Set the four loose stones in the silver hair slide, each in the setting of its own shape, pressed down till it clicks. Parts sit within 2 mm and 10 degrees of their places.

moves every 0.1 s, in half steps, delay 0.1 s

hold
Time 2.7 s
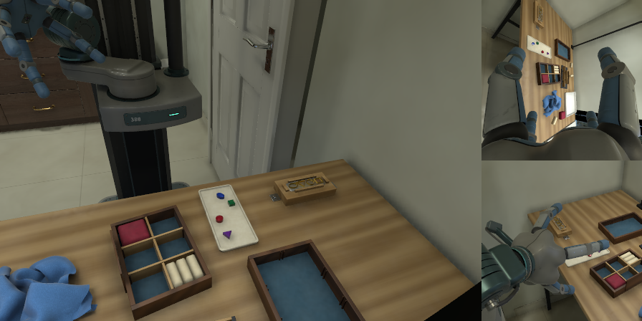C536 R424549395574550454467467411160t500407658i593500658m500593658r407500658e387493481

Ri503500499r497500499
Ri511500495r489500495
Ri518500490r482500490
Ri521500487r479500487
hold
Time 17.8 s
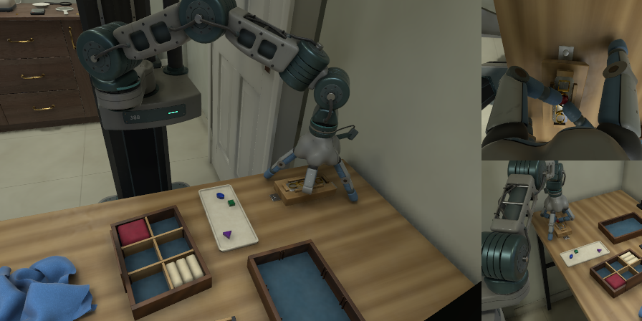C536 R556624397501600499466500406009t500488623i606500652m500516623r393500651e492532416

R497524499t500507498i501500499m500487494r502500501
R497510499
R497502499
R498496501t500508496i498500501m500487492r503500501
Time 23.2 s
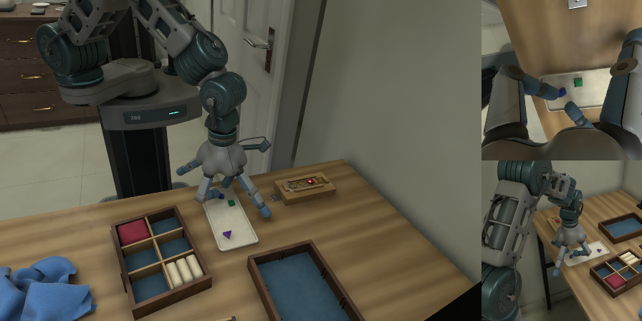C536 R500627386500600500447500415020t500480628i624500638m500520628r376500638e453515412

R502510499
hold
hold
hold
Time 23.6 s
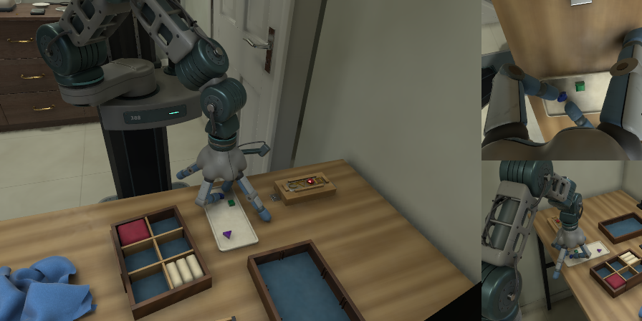C536 R501628386500600500447500415020t500480628i624500638m500520628r376500638e453516412

Rt500505500m500495500
hold
Rt500505500m500495500
Rt500505500m500495500
Rt500505500m500495500
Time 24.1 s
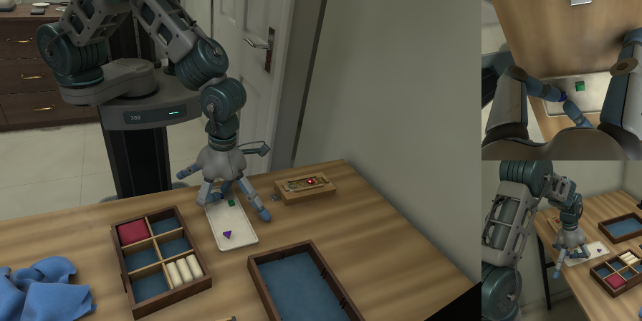C536 R501628386500600500447500415010t500485628i624500638m500515628r376500638e453516412

Rt500505500m500495500
Rt500505500m500495500
R500502500t500501499m500498498
Rt500501497i498500501r502500502
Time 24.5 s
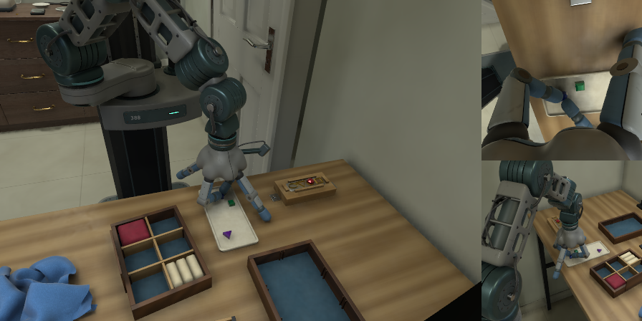C536 R501628386500600500447500415004t500489629i624500639m500512629r376500638e453516412

Ri497500502m500498496r503500503
Rt500501498i496500503
R498500501i495500504r503500502
Ri497500503r502500502
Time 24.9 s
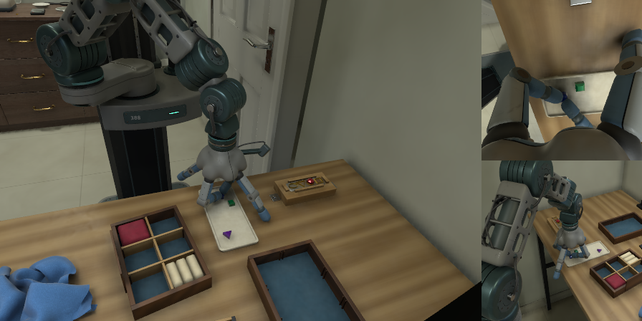C536 R501629386500600500447500415005t500489628i621500640m500512628r380500641e453516412

R500496500
R500488500i497500503r504500503
R503474501i495500504r502500501
R508460503499498498500
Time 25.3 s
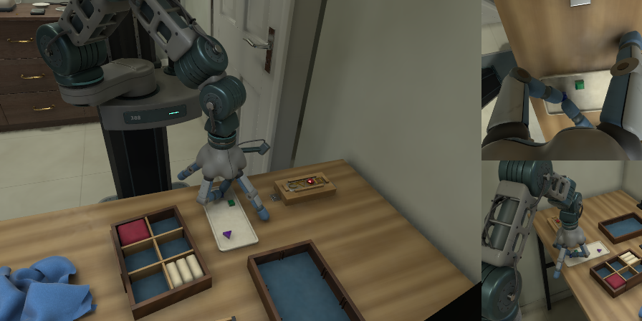C536 R501626386500600500447500415005t500489628i619500643m500512628r382500644e452514413

R517450503494494492500r502500501e475482522
R524448505489488481500e460478529
R529450507483482471500e451474537
R536458508477478464500
